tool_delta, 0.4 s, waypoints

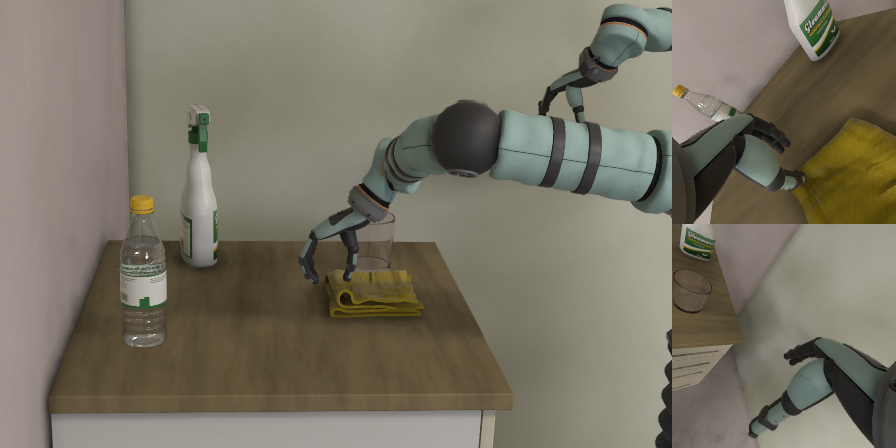R 395 381 1764, 0 100 0, -59 0 81, 81, tips 13 -10 103, 18 89 104, 3 90 105. L 11 571 1533, 2 100 0, 100 -2 7, 37, tips 13 -15 105, 18 -64 105, 3 -64 105. Camera 627, 1 30 95, 100 -3 0

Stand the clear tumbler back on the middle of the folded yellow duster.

R500500500500500500500 L500501473500500500499t500500500i500500500m500500499
